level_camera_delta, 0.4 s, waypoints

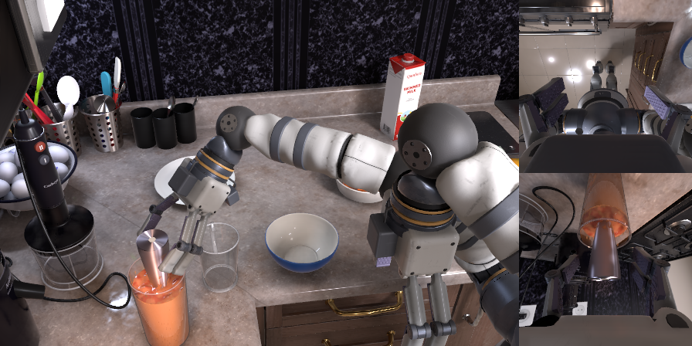R -169 604 605, -56 72 -41, 59 0 -81, 85. L 157 498 402, 0 100 0, -13 0 99, 120. Camera 818, -1 60 80, 100 1 0

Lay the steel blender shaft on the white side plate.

R486516490500500500500 L500500500
